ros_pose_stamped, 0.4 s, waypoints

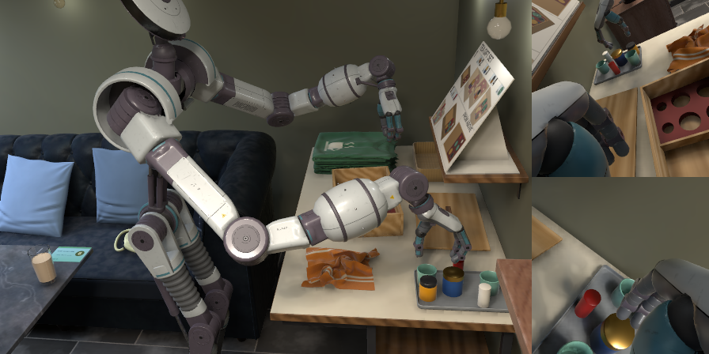R 839 -215 134, -12 -1 -99, 99 8 -12, 74, tips 22 11 153, 30 106 155, 6 105 154. L 716 378 253, 0 0 -100, -37 93 0, 30, tips 21 -33 153, 30 -83 155, 6 -83 155. Base. Camera 677 -1515 1025, -21 87 -44, 98 18 -9
right_pose: {position: {x: 0.8392, y: -0.2149, z: 0.1338}, orientation: {x: -0.675, y: -0.735, z: 0.044, w: 0.042}}
right_gripper: {position: 0.0745}
right_thumb: {thumb_x: 0.0216, thumb_y: 0.0105, thumb_z: 0.1532}
right_index: {index_x: 0.0297, index_y: 0.1059, index_z: 0.1549}
right_middle: {middle_x: 0.0059, middle_y: 0.1049, middle_z: 0.1545}
left_pose: {position: {x: 0.7164, y: 0.3782, z: 0.2535}, orientation: {x: 0.191, y: -0.982, z: -0.001, w: 0.001}}
left_gripper: {position: 0.0298}
left_thumb: {thumb_x: 0.0214, thumb_y: -0.0332, thumb_z: 0.1531}
left_index: {index_x: 0.0298, index_y: -0.0834, index_z: 0.1548}
left_middle: {middle_x: 0.0059, middle_y: -0.0833, middle_z: 0.1545}
base: {forward: 0.0000, left: 0.0000, turn_left: 0.000}

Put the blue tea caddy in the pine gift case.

right_pose: {position: {x: 0.8903, y: -0.2169, z: 0.1099}, orientation: {x: -0.676, y: -0.735, z: 0.041, w: 0.034}}
right_gripper: {position: 0.0512}
right_thumb: {thumb_x: 0.0221, thumb_y: 0.0221, thumb_z: 0.1528}
right_index: {index_x: 0.0297, index_y: 0.0977, index_z: 0.1544}
right_middle: {middle_x: 0.0059, middle_y: 0.1000, middle_z: 0.1540}
left_pose: {position: {x: 0.7164, y: 0.3783, z: 0.2535}, orientation: {x: 0.191, y: -0.982, z: 0.000, w: 0.001}}
left_gripper: {position: 0.0300}
left_thumb: {thumb_x: 0.0215, thumb_y: -0.0330, thumb_z: 0.1531}
left_index: {index_x: 0.0298, index_y: -0.0836, index_z: 0.1548}
left_middle: {middle_x: 0.0059, middle_y: -0.0826, middle_z: 0.1545}
